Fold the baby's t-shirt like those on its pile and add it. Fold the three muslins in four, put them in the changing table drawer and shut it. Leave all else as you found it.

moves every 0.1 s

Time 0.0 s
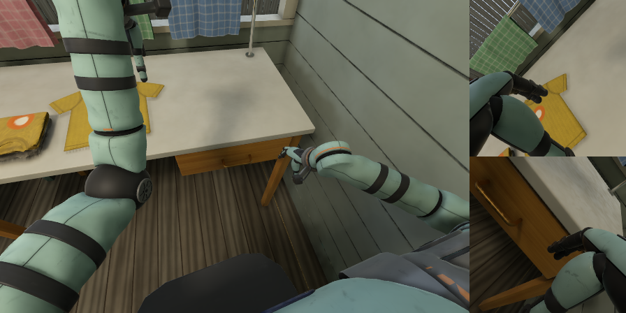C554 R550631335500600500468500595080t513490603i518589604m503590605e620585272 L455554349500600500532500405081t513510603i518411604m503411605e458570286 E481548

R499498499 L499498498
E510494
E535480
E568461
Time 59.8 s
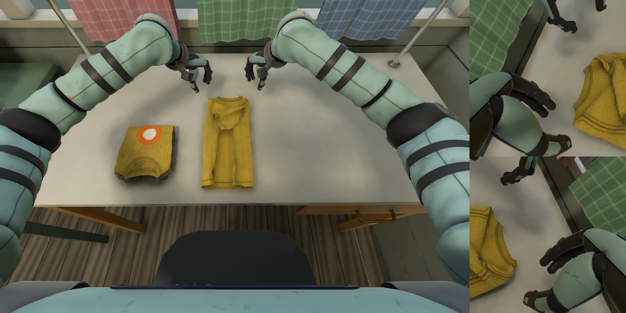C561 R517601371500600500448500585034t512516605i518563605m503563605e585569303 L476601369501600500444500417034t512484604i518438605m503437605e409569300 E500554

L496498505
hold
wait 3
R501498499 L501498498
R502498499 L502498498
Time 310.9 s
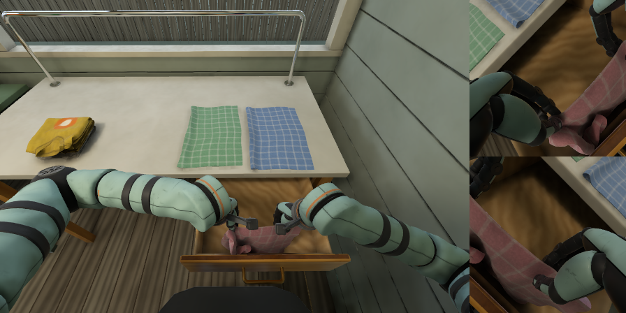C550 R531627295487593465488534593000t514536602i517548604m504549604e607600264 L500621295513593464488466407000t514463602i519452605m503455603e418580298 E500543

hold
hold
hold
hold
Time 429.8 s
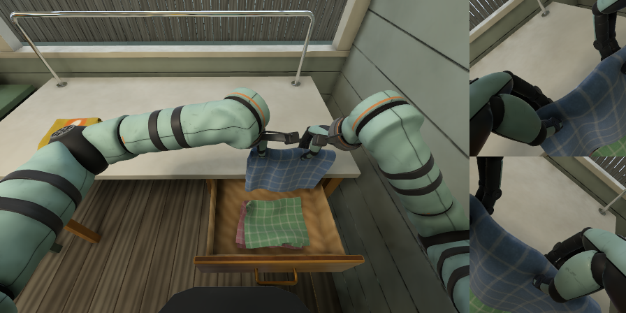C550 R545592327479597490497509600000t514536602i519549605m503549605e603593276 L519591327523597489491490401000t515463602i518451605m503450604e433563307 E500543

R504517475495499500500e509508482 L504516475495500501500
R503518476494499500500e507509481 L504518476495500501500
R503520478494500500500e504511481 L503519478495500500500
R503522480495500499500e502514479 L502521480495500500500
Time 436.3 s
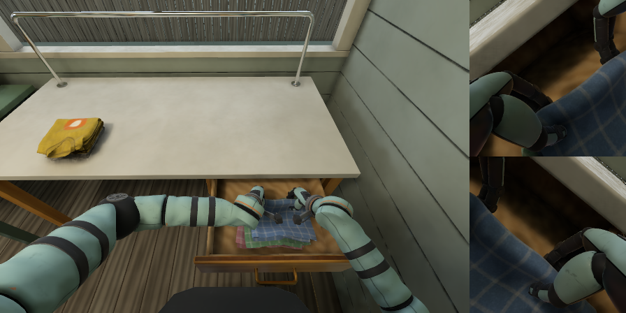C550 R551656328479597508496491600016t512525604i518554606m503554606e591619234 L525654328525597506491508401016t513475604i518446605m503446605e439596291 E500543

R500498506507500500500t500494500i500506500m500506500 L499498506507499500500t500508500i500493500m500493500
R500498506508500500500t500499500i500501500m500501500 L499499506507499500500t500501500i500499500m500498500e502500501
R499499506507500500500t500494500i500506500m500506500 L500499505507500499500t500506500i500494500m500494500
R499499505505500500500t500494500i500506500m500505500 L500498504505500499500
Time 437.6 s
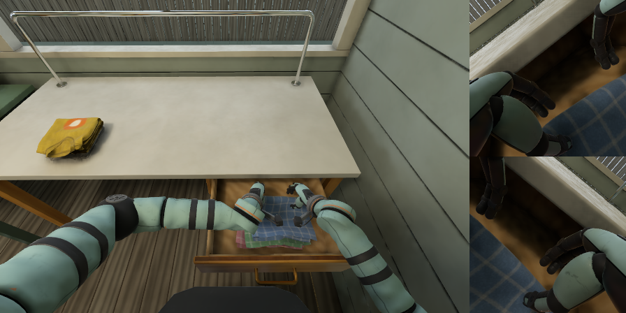C550 R551650329478596520496479598035t512515605i518563606m503563606e591619230 L525649329525595517491520402036t512485605i518436605m503436605e438597291 E500543

R500467486504500500500 L497468486499500500500m500499500e492493504
R500465486505499499500t500503500i500497500m500497500 L495465486499501500500i500499500m500499500
R501464486506498498500t501505499i500497499m500498499 L490464487499501501500
R501465487508497498500t500503500i500497500m500497500 L487464488499501501500t500501500i500498500m500499500e487494503
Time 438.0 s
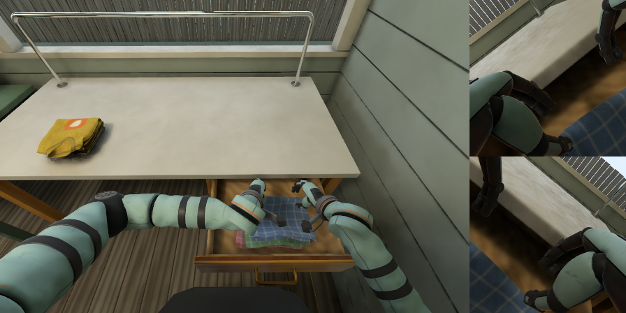C550 R551637324479594525495473596031t512517605i518561606m503561606e594618225 L523636324525595516491519402038t512486605i518435605m503435605e434595292 E500543

R500472488509497498500t500502500i500498500m500499500 L484467490i500499500m500499500e486493504
R500480489508497498500t500505499i500496499m500498499 L483472492500500501500t500502500i500499500m500498500e486493503
R500486490508497499500t500503500i500497500m500497500 L481476495i500499500
R500490491508498499500t500503500i500498500m500498500 L479477497500500501500i500498500
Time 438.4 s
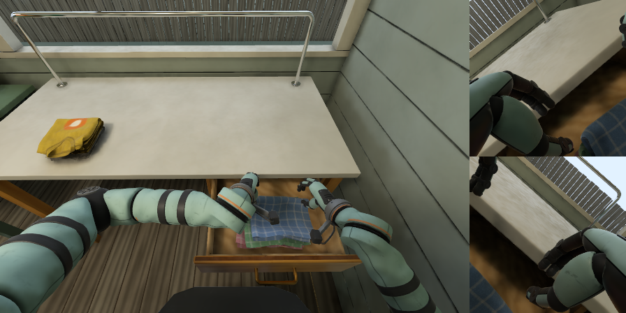C550 R552626319480591538490460591022t513522604i518557605m503558605e597616220 L515622320524596515490518402041t512488605i518434605m503433605e427592293 E500543

R500493491507499499500t500500501 L477479497m500499500
R500493490507498499500t500503500i500496500m500495500 L474480497500500501500t501502500m500499500
R500494491508498499500i500498500m500499500 L472480498500500502500i500499500m500499500e475487500
R500495491508499499500t500502500m500499500 L470481498t500502500i500498500m500498500e473484499
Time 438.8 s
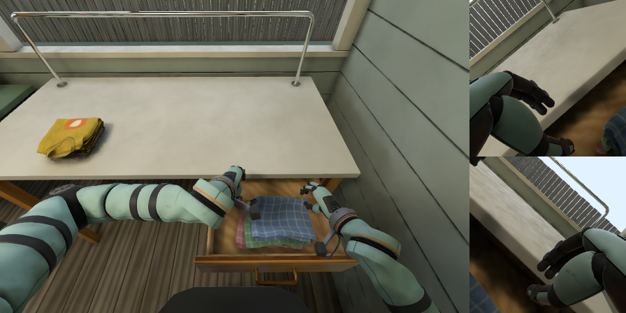C550 R552623316481586547487450586017t513524604i518554605m503555605e598614212 L504613319523596515489518402044t513489605i518432605m503432605e417588293 E500543

R501495491507499499500 L468483498
R501495492507498499500t500504499i500497499m500498499 L466484498500501501500t500502500i500498500m500498500
R500496493507499500500t500502500i500498500m500498500 L464484499
R500497493507499500500t500504500i500496500m500496500 L462486500500500501500t500502500m500498500
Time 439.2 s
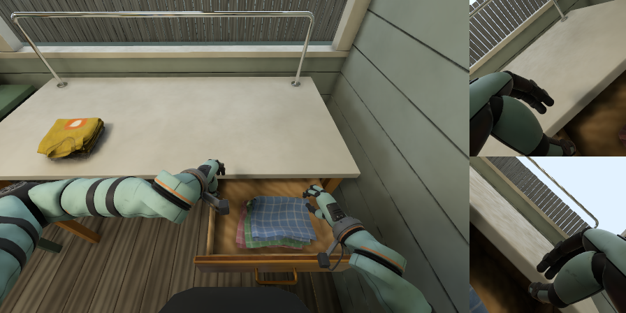C550 R552622313481581556485441579013t513527604i518552605m503554605e597613205 L489606319522596515488518402048t513491605i518430605m503430605e402581289 E500543

R501497493507499500500m500496501 L460489500i500499500
R501498494507499500500t500504500i500496500m500495500 L458490500500500502500t500502500i500498500
R500498495507499500500t500504500i500496500m500495500 L459492501e463472474
R500498495507499500500t500504500i500496500m500495500 L461494502m500499500e467472471
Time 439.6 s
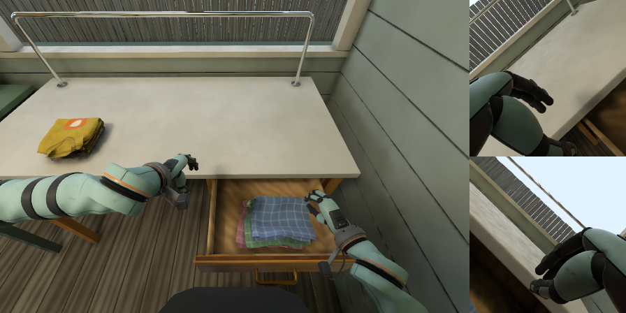C550 R553621311480574564483433573005t513531604i518548605m503548605e596611200 L471602320520597515488518402051t513493605i518429605m503429605e385570279 E500543

R501499496505500500500t500504500i500496500m500495500 L468496502500499501500e474477474
R501499498503500500500t499504500i500496500m500495500 L476498502
R501499499i500496500m500498500 L487499501
R501499499501500500500t500504499i500497499m500498499
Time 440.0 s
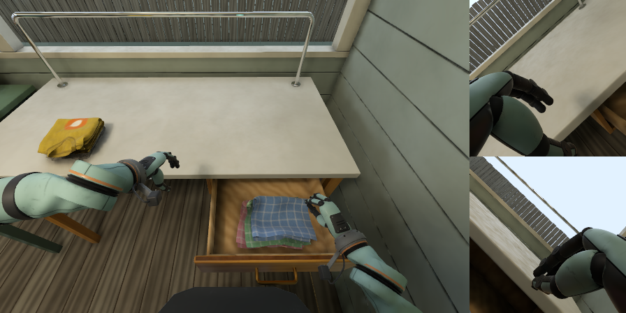C550 R553621311479571568483429569000t513535605i518545605m503543606e595611198 L461602321519597515488518402052t513493605i518428605m503428605e377563270 E500543

Rt501510496i499493497m500496498
Rt502514494i499491496m500495497
Rt501506498i500496499m500498499
Rt501502499i500498499m500499500
Ri500498499
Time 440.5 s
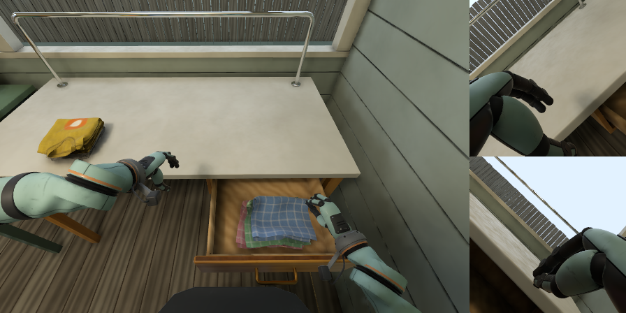C550 R553621310479570568483429568000t512536604i518544605m503541605e594611197 L460602321519597515488517402052t513493605i518428605m503428605e377563270 E500543

L501499499
hold
R501499499
hold
hold
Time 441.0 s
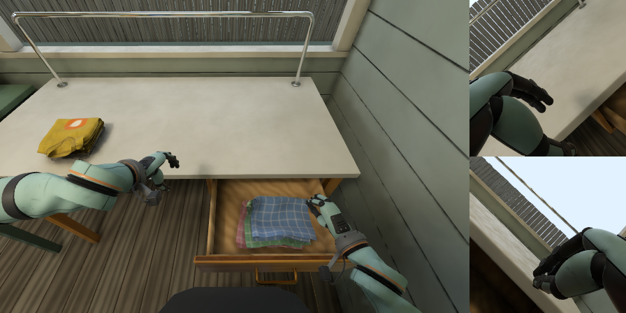C550 R553621310479570568483429568000t512536604i518544605m503541605e594611197 L460602321519597515488517402052t513493605i518428605m503428605e377563270 E500543

B498504500
B494514500
B487527500
Ri500497499 B481539500
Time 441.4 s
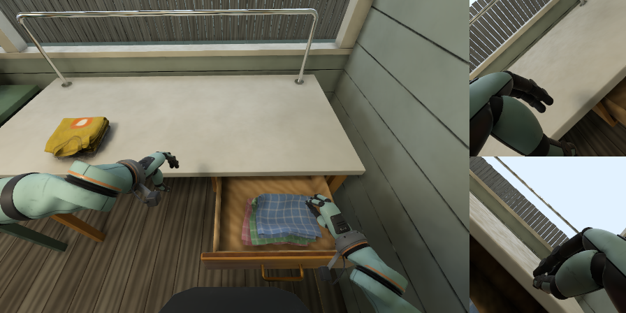C550 R552621310479571568483429569000t512536604i518544605m503541605e594610197 L459602320519597515488517402052t513493605i518428605m503428605e377562269 E500543

B478547500
B477549500
B478546501
B482538501
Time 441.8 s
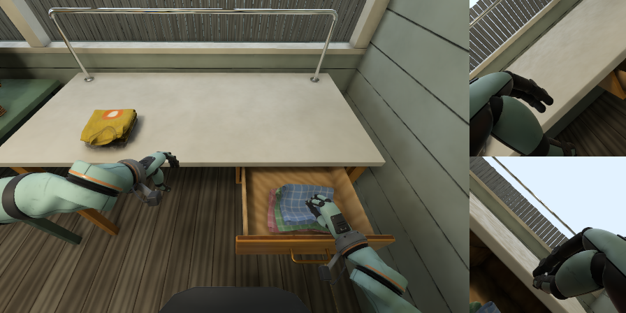C550 R554620311480570568483429568000t512536604i518544605m503541605e598611199 L461602321520597515488518402052t513493605i518428605m503428605e381563272 E500543

B487527500
B494512500
hold
hold
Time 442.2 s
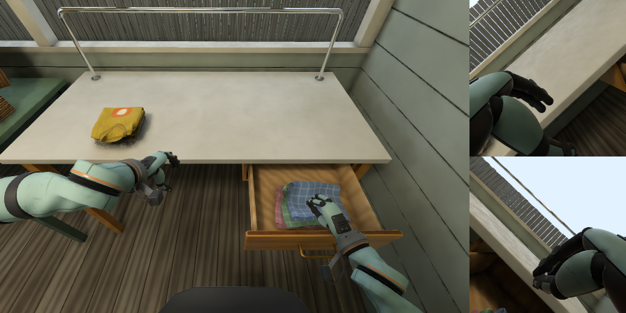C550 R554621311479570568483429568000t512536604i518544605m503541605e595610197 L461602321519597515488518402052t513493605i518428605m503428605e378563271 E500543

hold
hold
hold
hold
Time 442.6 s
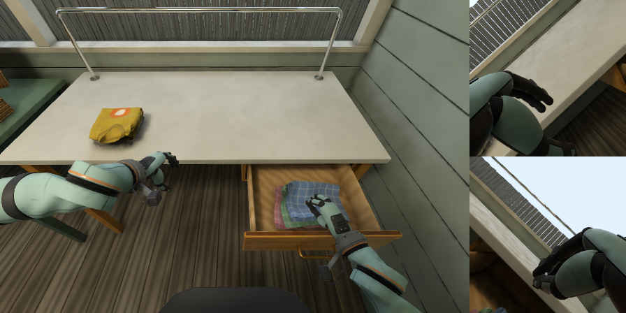C550 R553621310479570568483429568000t512536604i518544605m503541605e594611197 L460602321519597515488518402052t513493605i518428605m503428605e377563270 E500543

hold
hold
R501499500
hold
